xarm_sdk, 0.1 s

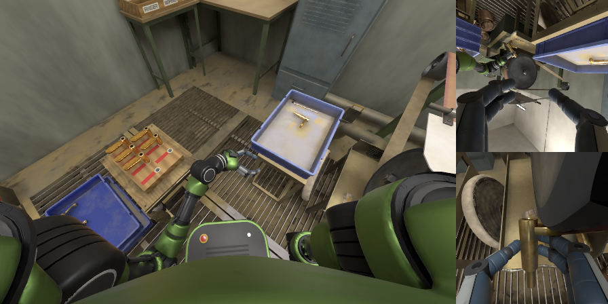R 204 -661 485, 49 -47 -73, -68 -73 2, 20, tips 0 -23 144, 12 15 146, -12 13 146. L 397 -145 693, -6 -94 -35, 100 -5 -3, 51, tips 0 35 145, 12 -34 146, -12 -33 147. Base. Head -4 58. Camera 100 -7 1284, 53 -4 -85, -7 -100 0
right.set_servo_cartesian([203.7, -660.7, 484.8, 178.6, -42.7, -41.7])
right.set_gripper_position(135)
right.move_thumb(0.0, -23.2, 144.2)
right.move_index(11.5, 14.8, 145.9)
right.move_middle(-11.5, 13.0, 145.8)
left.set_servo_cartesian([397.2, -145.2, 692.8, -174.5, 69.6, 92.3])
left.set_gripper_position(344)
left.move_thumb(0.0, 34.7, 145.3)
left.move_index(11.5, -33.6, 146.1)
left.move_middle(-11.5, -33.4, 146.7)
base.move(0.0, 0.0, 0.0)
head.move(-4.0, 58.0)

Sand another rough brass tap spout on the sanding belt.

right.set_servo_cartesian([203.6, -661.0, 487.6, 178.0, -42.9, -41.2])
right.set_gripper_position(33)
right.move_thumb(0.0, 4.9, 132.6)
right.move_index(11.5, -12.7, 130.4)
right.move_middle(-11.5, -13.9, 131.2)
left.set_servo_cartesian([397.3, -144.9, 692.9, -174.5, 69.6, 92.3])
left.set_gripper_position(348)
left.move_thumb(0.0, 35.4, 145.4)
left.move_index(11.5, -34.4, 146.1)
left.move_middle(-11.5, -33.5, 146.6)
base.move(0.2, -0.2, 0.0)
head.move(-4.1, 58.0)
